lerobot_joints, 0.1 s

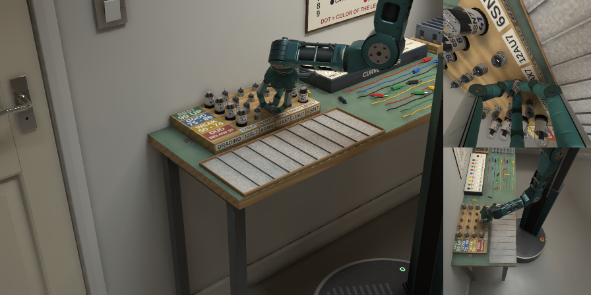R joints 30 1 86 -51 -76 -77, 345 -271 59, 17 -26 -95, 49 86 -15, 17, tips 0 -18 152, 12 7 150, -16 9 153. Torso joints 824. Base. Camera 588 1357 859, -4 -87 -49, -100 8 -4
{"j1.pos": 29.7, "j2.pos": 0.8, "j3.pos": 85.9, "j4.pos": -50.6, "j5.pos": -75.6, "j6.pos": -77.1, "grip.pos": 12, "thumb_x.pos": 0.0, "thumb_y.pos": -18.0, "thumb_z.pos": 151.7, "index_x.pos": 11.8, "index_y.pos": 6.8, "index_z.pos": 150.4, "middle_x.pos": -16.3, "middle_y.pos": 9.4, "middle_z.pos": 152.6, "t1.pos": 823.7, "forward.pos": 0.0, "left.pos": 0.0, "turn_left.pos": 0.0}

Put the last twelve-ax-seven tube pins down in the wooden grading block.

{"j1.pos": 31.5, "j2.pos": 3.2, "j3.pos": 83.8, "j4.pos": -47.2, "j5.pos": -76.9, "j6.pos": -81.6, "grip.pos": 1, "thumb_x.pos": 0.0, "thumb_y.pos": -15.1, "thumb_z.pos": 150.6, "index_x.pos": 11.9, "index_y.pos": 6.7, "index_z.pos": 150.4, "middle_x.pos": -13.7, "middle_y.pos": 7.1, "middle_z.pos": 151.3, "t1.pos": 823.6, "forward.pos": 0.0, "left.pos": 0.0, "turn_left.pos": 0.0}
